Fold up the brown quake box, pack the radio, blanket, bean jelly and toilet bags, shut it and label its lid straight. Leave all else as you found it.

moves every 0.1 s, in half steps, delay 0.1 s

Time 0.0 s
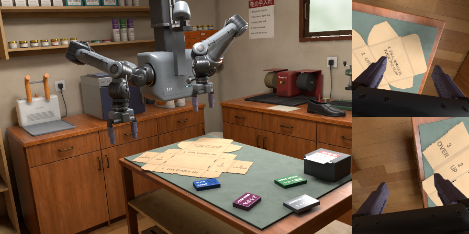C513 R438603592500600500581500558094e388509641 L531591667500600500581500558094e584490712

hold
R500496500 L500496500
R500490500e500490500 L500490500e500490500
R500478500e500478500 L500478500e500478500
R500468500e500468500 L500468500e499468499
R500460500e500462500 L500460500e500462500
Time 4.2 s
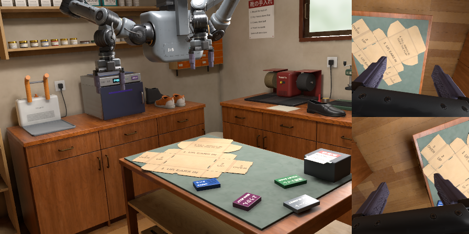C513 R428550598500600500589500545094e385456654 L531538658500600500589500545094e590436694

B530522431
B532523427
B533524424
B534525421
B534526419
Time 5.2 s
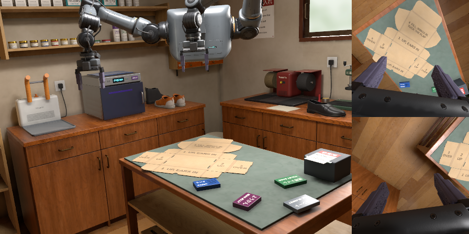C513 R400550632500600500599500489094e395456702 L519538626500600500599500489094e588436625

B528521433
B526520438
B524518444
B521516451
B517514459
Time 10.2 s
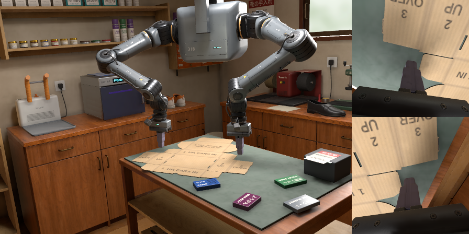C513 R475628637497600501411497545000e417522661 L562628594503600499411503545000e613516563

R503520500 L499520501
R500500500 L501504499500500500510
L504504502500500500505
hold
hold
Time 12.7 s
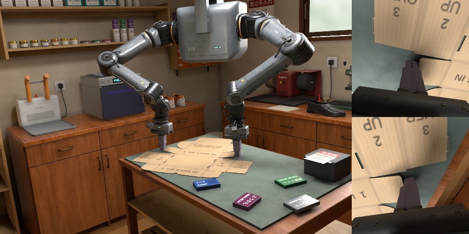C513 R476632636498600501410498544000e418525660 L560632595502600499410502544000e611518563

R516480488493500490500 L480480508505500511500
R520466489493500484500 L481466509509500516500
R530462485491500478500e476476528 L471462513511500520500
R539464480488500476500 L463464519512500524500
R550470475488500476500 L451470524512498524500
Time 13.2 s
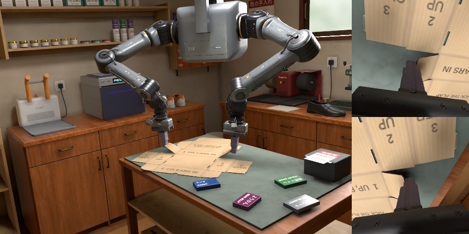C513 R481625634510599495411511544000e414522665 L555625598490599506411489544000e617516563

R563482468489500480500 L440480529509498522500
R562494469497500494500 L438492531503500506500
R562504469504498507500 L440504529496500490500
R553520472511500520500 L444522525489500480500e359528490
R543536479513500529500 L455536523487500474500
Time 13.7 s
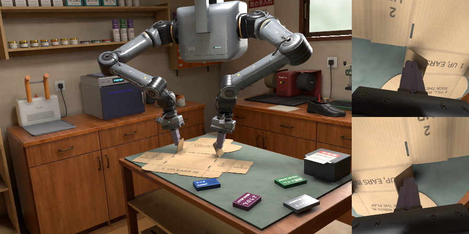C513 R496623626516598493412518543000e419525659 L539623605485598508412483543000e609518563

R530542485511500526500 L473542515488500476500
R517538492508500517500 L484540509491500484500
R506524497 L493526504495500491500
L499508501
R501496501 L500498500
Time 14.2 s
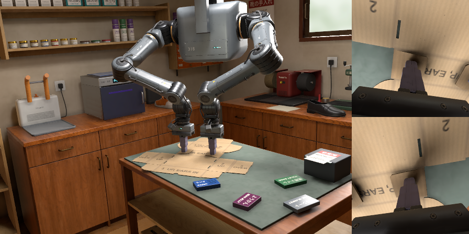C513 R502630623500600500410499544000e437531641 L534630608501600500410500544000e583525565

R500478500e496484493 L500478500
R497444500e488460487 L503442497
R489416497e482430478 L506416489
R473420489e477418481 L508420473
R457438483501500501500e472420491 L510440455
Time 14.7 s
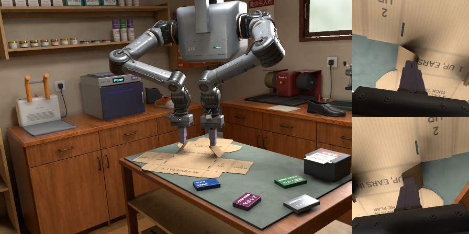C513 R501617623500600500410500544000e435523638 L535617606500600500410500544000e584518562

R437466471e466440510 L513466433
R421488459501500501500e457458527 L514486413500500497500
R412498456 L516498403
R412498453501500501500 L514498401499500499500
R414498452 L517498402
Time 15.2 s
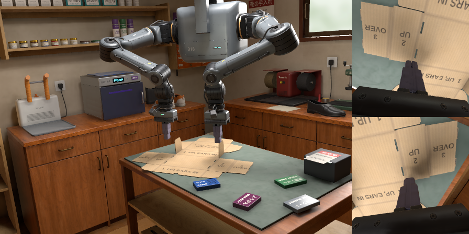C513 R481611613499600501410498544000e425508642 L538611585501600500410501544000e596508559

R414500452 L514500404499500499500
R419508452 L510510408
R426522454500500503500 L506522412e500498500
R439542453 L498542422e484510501
R452558452 L491558432e469522502
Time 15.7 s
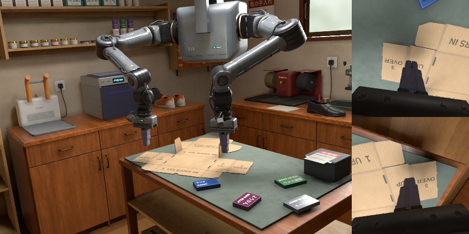C513 R459614600498600501410497544000e420505647 L541614560502600500410502544000e603505559

R465564456 L486564447e463532504
R477564467 L487562460
R491558478 L489558480
R500548492 L494550497
R504528499 L497528503
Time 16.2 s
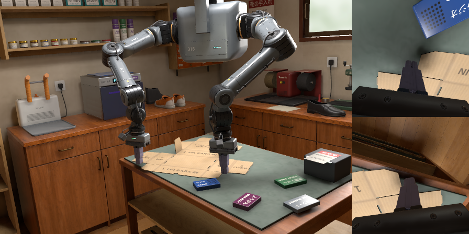C513 R453630591498600501410497544000e427514642 L538630549502600500410502544000e594513560

L499508501
hold
hold
R510502496 L491502505
R519502491 L481502509
R522502491 L480502511
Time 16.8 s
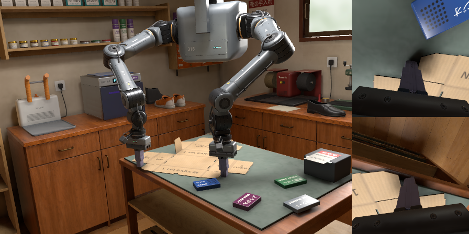C513 R453632591497600501410497544000e429516641 L538632549502600499410503544000e592516561

R514500495 L490498507
R511488498 L491486505
R514472495 L487470507
R522454488496500493500 L478454509503500506500
R527450485495500489500 L473450512505500509500
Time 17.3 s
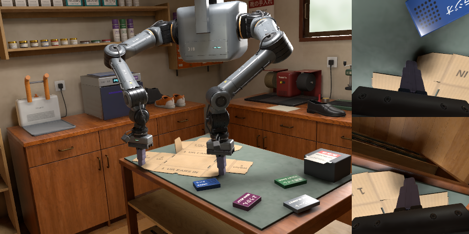C513 R455630590496600502410496544000e429515640 L536630550503600499410504544000e591514560

R513466493496498493500 L486468505
R493496504499498499500 L506496495500500503500
R480536511503500503500 L520536489499500499500
R478562512503500503500 L523562489499500496500
R496546504 L507548499500500500500
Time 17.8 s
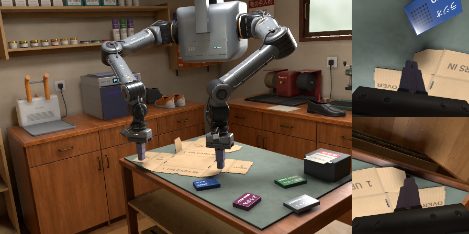C513 R455626589499600501410499544000e427513642 L536626550501600500410501544000e594512560

R511510495497500497500 L490512507501500504500
R519480488493500490500 L481480506504500510500
R519466491491500484500 L480464508507500516500
R527462485489500480500 L471460513511500520500
R537464481488500476500 L463462519512500524500
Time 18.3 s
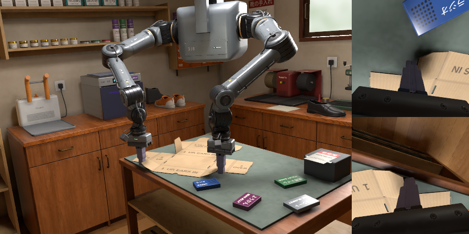C513 R456628589504600497410505544000e426515644 L535628551495600502410495544000e596514560

R550470475488498476500 L451470524512500524500
R562480469491498481500 L440482529511500520500e497500500
R562492472497500494500 L441494531503500506500
R562504469504500507500 L438504531495500491500
R555522473511500520500 L445522527489500480500
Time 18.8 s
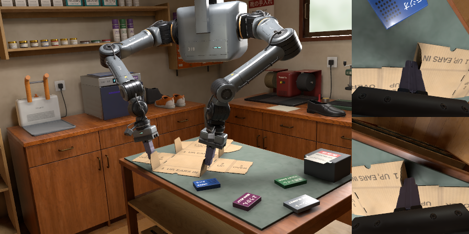C513 R469622583520597490413522543000e424515645 L522622557480597510413477543000e597513560

R545536477515500527500 L455536523485500473500
R530542485512500524500 L471542516488500476500
R516540493508500517500 L484540509492500483500
R504526499 L496526501
R501508499 L500508500
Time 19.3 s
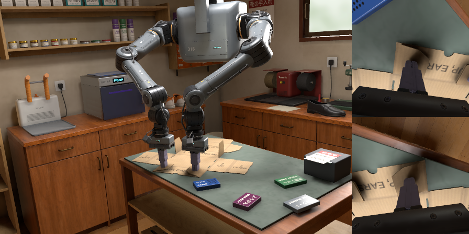C513 R480630578501600500410501544000e446520629 L511630562499600501410499544000e572519565

R500496500 L500496500
R500478500 L501476501
R497440503 L506438500
R490410510e459440506 L514410498
R476416528501500501500e448444518 L533416497
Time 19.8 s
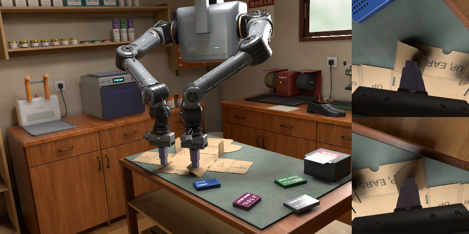C513 R480624578500600500410500544000e443517629 L512624563500600500410500545000e574515563

R465442547e442462532 L558442500
R453472569501500501500e433476549 L586472504500500497500
R441490583 L602490503
R436498590501500501500 L609498502500500497500e594482494
R438500589 L609500502
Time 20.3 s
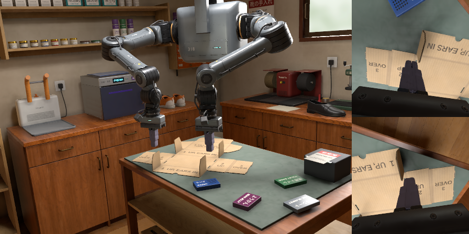C513 R469610592499600500410499544000e426506640 L530610563501600500410501544000e593506558

R436506584501500501500 L605504500499500499500
R439516582 L602516500
R444534572 L592534499
R447554563501500501500 L582554497
R456566552 L568566496
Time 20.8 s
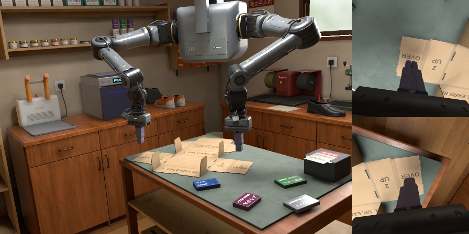C513 R452614614498600501410498544000e411506661 L558614563502600499410502544000e618504561

R466570540 L552570497
R484564521e504526504 L526564498499500499500e496526504
R497554506 L504554502
R502530496 L497530500
L500510500
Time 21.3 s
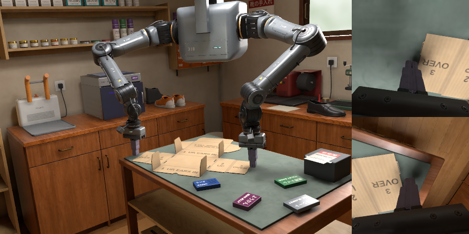C513 R445631623497600501410497544000e411513666 L568631563503600499410503544000e622512564

hold
hold
R511502495 L489502505
R522502491 L481502509
R522502491 L481502509
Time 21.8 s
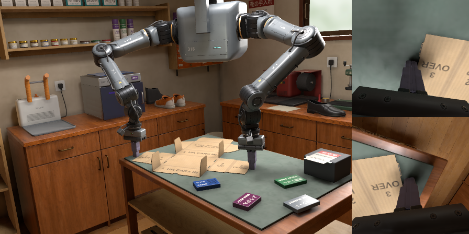C513 R446632623497600501410496544000e411514665 L567632563503600499410503544000e621513564

R513500496 L487498507
R514484495 L486484508
R519464491499500496500 L481464509
R530446483496500493500 L468446513504500507500
R537442479495500489500 L460440516507500513500
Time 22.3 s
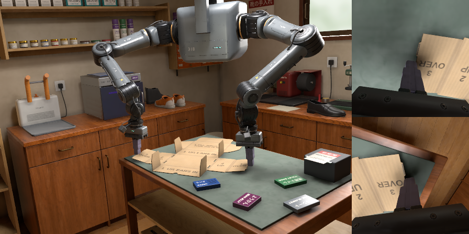C513 R447627622496600502411496544000e411513664 L566628564504600498410505544000e620511563

R523462487 L476460509
R500494500497498497500 L499494499501500504500
R478544509 L519544488499500499500
R473576512501500501500 L526576484497500497500e486530502
R490556507500500500500 L510556496500500500500
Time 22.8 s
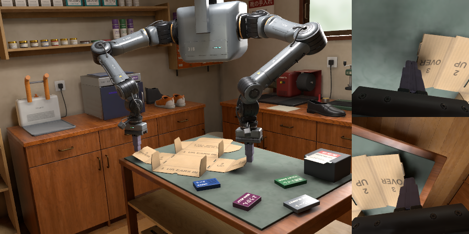C513 R447627622498600501410498544000e410511666 L566627563502600499410502544000e623510564

R510514493496500496500 L491514505503500506500
R517482489493500490500 L480482508505500511500
R523464489493500484500 L477464511508500517500
R533458485491500478500 L467458515511500523500
R543462479487498474500 L457462518513500526500
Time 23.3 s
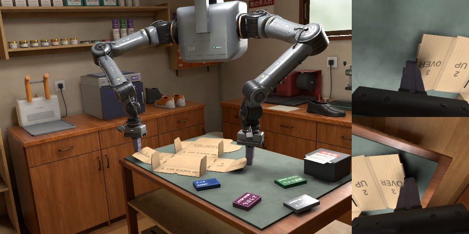C513 R448627621505600497411506545000e409513669 L565627564494600504411493545000e625510565

R557474474484498468500e491494525 L443474526515498530500
R568482467483498467500 L431480532515498533500
R562470472488500476500 L441468533512500524500
R557446474492500486500 L442446529507500516500
R563440468497500494500 L438442528
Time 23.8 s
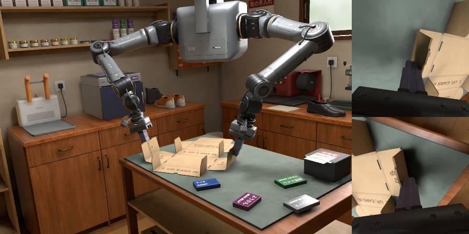C513 R462618615528595486415532542000e407511676 L551618571471595515415468542000e632509567

R566450465501500501500 L434450532499500499500
R573464461503500506500 L427466536497500494500e429490471
R578478460504500507500 L422480537495500491500e409498470
R579496461505500509500e551504403 L422496537495500489500e396510477
R568508467504498510500 L431508535496500490500e403514484
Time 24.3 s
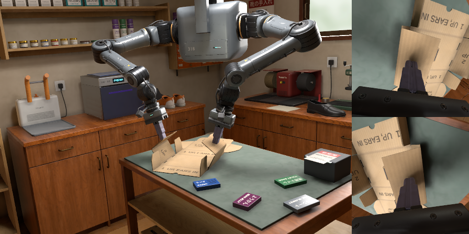C513 R482608605526596487414528543000e412510661 L532608581475596513414472543000e618507562

R519504491 L481506509
R464496520500500500500 L537496481499498501500
R427496539499502496500 L573494464501498504500
R412500544499500496500 L588498456
R408502545 L592502455501500501500
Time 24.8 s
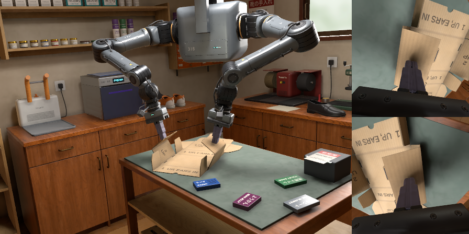C513 R477608607524596488414527543000e413509658 L536608578476596512413473542000e615507561

R414494543 L586502452
R434460535503500506500 L561496437499498499500e545480516
R464428520505502511500e487450518 L529486423497490494500e506476500
R523436495505504509500e507462466 L494484423499470490500
R578466481505506506500 L471492440502450487500
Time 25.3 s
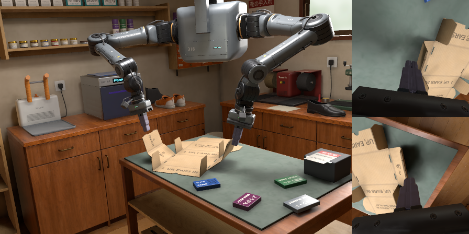C513 R462598615519598490413522544000e405501675 L551606562478597510410476537000e631502566

R614486472504506504500 L456496448503438489500
R626494467503508503500 L449496449503434489507
R624504466503510500500 L445500453503434489500
R610516471503508500500e578522402 L441502457503436489512
R578542481503508503500 L437504465503436489500
